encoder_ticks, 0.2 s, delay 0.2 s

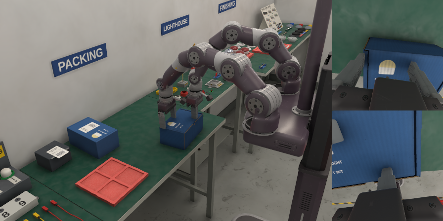R joints -19 38 29 84 0 29 17, 457 -50 112, 0 0 -100, 4 -100 0, 0. L joints -12 51 20 65 8 42 6, 548 65 117, 1 -10 -100, 0 -100 10, 94. Torso joints 774. Base. Camera -187 1233 911, 48 -74 -47, -85 -52 -3
1828,2476,2378,3004,2047,2379,2240,0,1914,2632,2280,2788,2141,2524,2112,94,774,0,0,2048

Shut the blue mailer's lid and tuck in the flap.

1852,2406,2357,3037,2046,2435,2216,0,1897,2561,2286,2842,2045,2522,2263,54,774,0,0,2048
